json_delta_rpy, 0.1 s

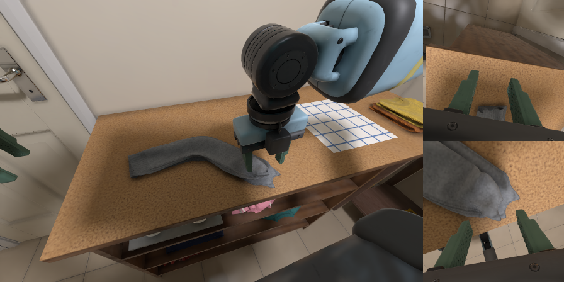R 390 -203 920, -5 -17 -98, -12 -98 17, 60. L 490 244 978, 14 -1 -99, 99 -6 14, 41. Base. Head -19 45. Camera 227 -26 1192, 67 -23 -70, -32 -95 0

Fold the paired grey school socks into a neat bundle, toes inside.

{"right": {"position": {"x": 0.6, "y": -2.0, "z": 0.7}, "rotation": {"roll": 1.4, "pitch": -0.8, "yaw": -5.7}}, "left": {"position": {"x": 0.3, "y": -0.6, "z": -0.1}}}
